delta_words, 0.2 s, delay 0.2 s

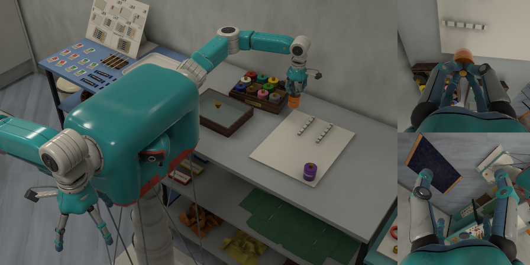R -271 803 646, 0 100 0, 60 0 80, 126, tips 0 -73 123, 72 0 123, 0 72 123, -72 0 123. L 364 1143 1584, 1 100 -1, 23 -1 -97, 10, tips 0 10 123, 12 0 123, 0 -13 123, -12 0 123. Base. Camera 2109, -2 65 76, 100 3 0

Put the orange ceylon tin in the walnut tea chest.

R right 0 tipaway 0i500500500r500500500 L left 20 down 3 away 99 ccw 1 close 10t500485491i482500489m500522487r518500489 B500500500
